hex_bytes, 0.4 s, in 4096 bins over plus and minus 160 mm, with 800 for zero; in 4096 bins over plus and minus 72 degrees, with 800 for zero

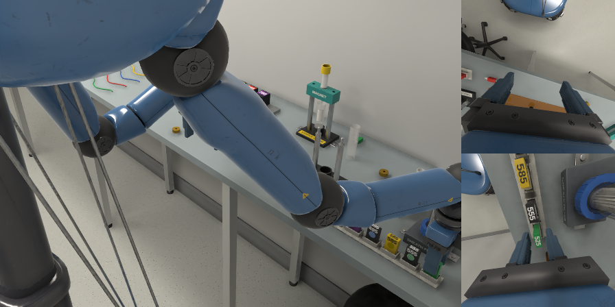R 451 773 714, 0 100 0, 73 0 69, 32. L -72 693 1093, 0 100 0, -80 0 60, 94. Base. Camera 824, 0 56 83, 100 0 0

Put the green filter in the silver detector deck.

7FD7FC808800800800FFF800800800800800800000800800800
